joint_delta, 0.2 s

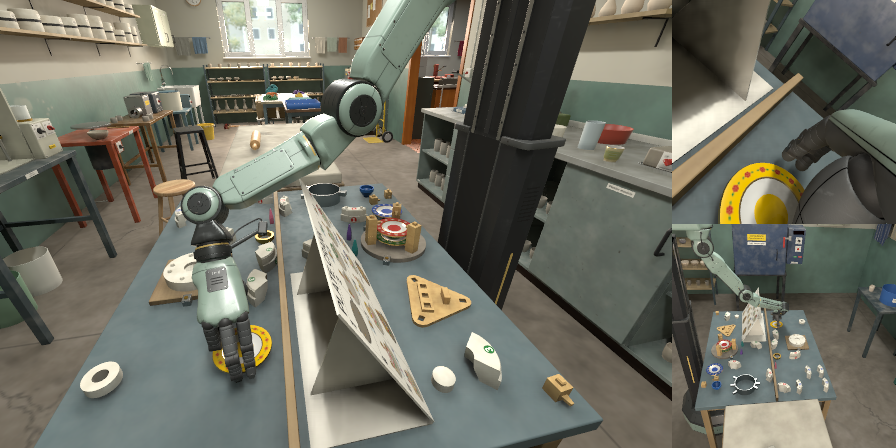R joints -8 29 40 41 -70 -98, 588 198 29, -1 2 -100, -3 100 2, 115, tips 19 -13 147, 31 125 149, 9 126 149, -14 49 80. Torso joints 834. Base. Camera 531 633 501, -26 -84 -48, -95 30 -1

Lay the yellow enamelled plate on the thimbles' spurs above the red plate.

R500520438511534469500t501500500i500500500m500499500r500500500 B500500500
